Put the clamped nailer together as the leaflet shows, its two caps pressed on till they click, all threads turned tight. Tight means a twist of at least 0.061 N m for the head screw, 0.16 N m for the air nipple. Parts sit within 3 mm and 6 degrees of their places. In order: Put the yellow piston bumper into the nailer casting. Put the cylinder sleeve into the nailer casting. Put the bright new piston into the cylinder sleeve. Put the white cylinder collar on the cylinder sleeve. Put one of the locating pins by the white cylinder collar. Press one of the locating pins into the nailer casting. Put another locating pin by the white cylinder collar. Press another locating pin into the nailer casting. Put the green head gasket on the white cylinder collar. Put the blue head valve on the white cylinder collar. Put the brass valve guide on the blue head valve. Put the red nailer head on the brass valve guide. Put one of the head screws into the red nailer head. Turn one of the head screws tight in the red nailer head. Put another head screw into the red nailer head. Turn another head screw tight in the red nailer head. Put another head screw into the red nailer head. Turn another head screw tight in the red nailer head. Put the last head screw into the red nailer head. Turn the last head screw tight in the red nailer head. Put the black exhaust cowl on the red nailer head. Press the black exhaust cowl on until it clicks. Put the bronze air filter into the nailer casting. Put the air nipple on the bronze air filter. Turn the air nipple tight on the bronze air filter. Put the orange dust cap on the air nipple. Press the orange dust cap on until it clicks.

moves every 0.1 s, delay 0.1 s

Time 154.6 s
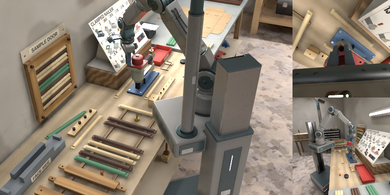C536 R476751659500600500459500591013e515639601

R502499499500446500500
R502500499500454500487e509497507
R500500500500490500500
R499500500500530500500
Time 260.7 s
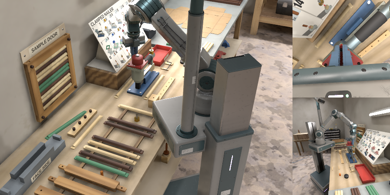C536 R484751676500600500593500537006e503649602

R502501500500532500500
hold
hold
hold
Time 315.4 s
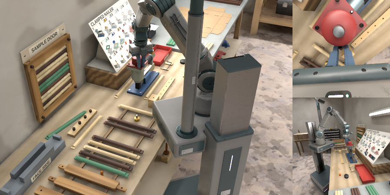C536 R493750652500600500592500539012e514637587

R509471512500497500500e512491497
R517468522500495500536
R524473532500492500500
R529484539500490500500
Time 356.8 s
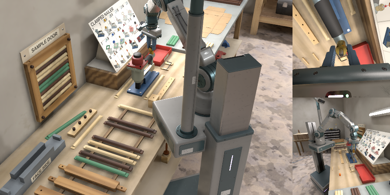C536 R507754706500600500435500576027e525651632

R501501500500555500500e483507493
R502501500500555500500
R502501499500555500500
R502501499500555500500e483508494
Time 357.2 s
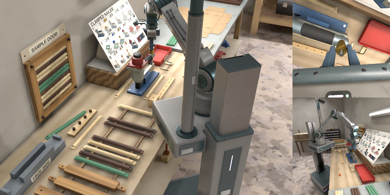C536 R507754706500600500508500600027e518653630

R502501499500555499500
R502501499499555499500
R502501499499555500500e483512494
R502501498500555500500
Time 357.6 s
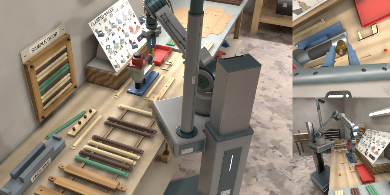C536 R507754706500600500576500564027e512657627

R502501498499555499500
R502501498499555500500
R501501498499555500500e485514495
R501501498499555500500
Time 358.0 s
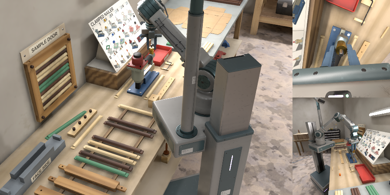C536 R507754706500600501600500491027e506661625

R501501498499555500500
R501501498499555500500e486514496
R501501498499555500500
R501501499500555500500
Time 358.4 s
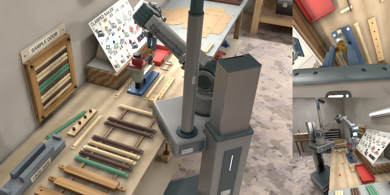C536 R507754706500600500564500423027e500667624

R501501499500555500500e488516497
R500501499500554500500
R500501499500551500500
R500501499500533500500
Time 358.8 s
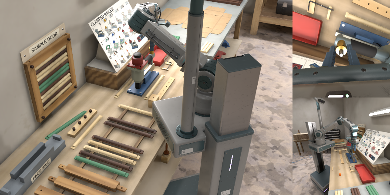C536 R507754706500600500492500400027e495673622

R500501499500513500500
hold
hold
R500501500500499500510
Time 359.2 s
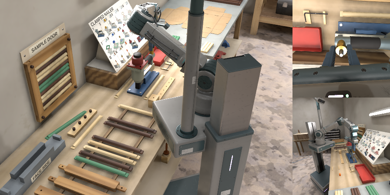C536 R507754706500600500472500404027e494674622

hold
R500500500
hold
R500499500500496500500e499502500
R500500500500478500500e502498501
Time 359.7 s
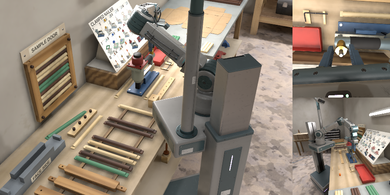C536 R507754706500600500472500404037e494674622

R500500500500459500500
R501499500500448500500
R501499500500446500500e510486503
R500500500500446500500
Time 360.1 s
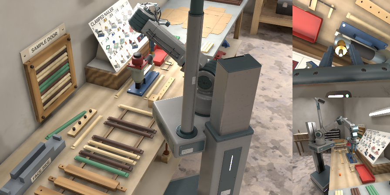C536 R507754706500600500521500402037e497671622

R500500500500446500500
R501500500500446500500e511488504
R500500500500446500500
R499500500500446500500
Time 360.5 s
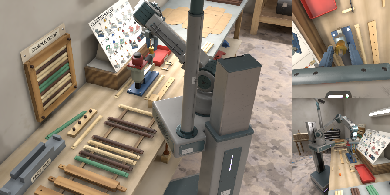C536 R507754706500600500584500446037e501665624

R500499500500446500500e513488504
R501499500500446500500
R500500499500445499500
R500500500500445500500e514490505
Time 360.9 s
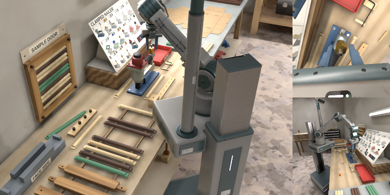C536 R507754706500600500598500521037e507660626

R500500500500446500500
R500500500500446500500
R500499500500446500500
R501499500500446500500e514492506
